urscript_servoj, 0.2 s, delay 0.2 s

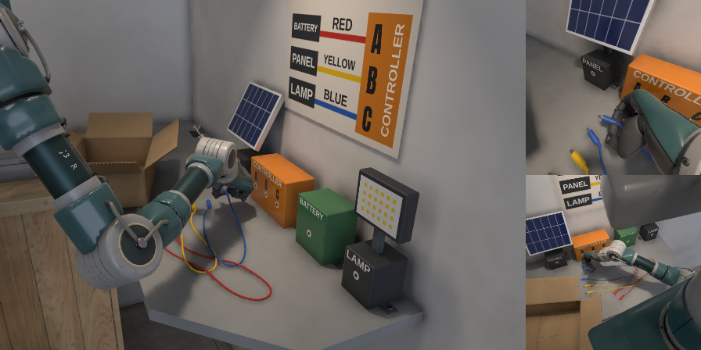R joints 21 26 -38 102 -143 56 -141, 518 16 943, -10 48 -87, 98 18 -1, 0, tips 17 35 105, 19 56 108, 6 43 69, -10 40 62, -21 39 55. Torso joints 843. Base. Camera 87 -869 1410, 48 79 -38, 86 -51 3
servoj([0.3641, 0.4607, -0.6635, 1.7852, -2.4941, 0.9802, -2.4576])
rq_move(255)
set_thumb([0.017, 0.035, 0.105])
set_index([0.019, 0.056, 0.108])
set_middle([0.006, 0.043, 0.069])
set_ring([-0.010, 0.040, 0.062])
set_little([-0.021, 0.039, 0.055])
set_torso([0.843])
set_base([0.000, 0.000, 0.0000])

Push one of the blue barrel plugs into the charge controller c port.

servoj([0.2382, 0.3924, -0.5501, 1.9107, -2.8092, 1.1216, -2.1047])
set_thumb([0.020, 0.049, 0.098])
set_index([0.022, 0.042, 0.098])
set_middle([0.006, 0.043, 0.064])
set_ring([-0.010, 0.041, 0.057])
set_little([-0.021, 0.040, 0.053])
set_base([0.000, 0.000, -0.0001])
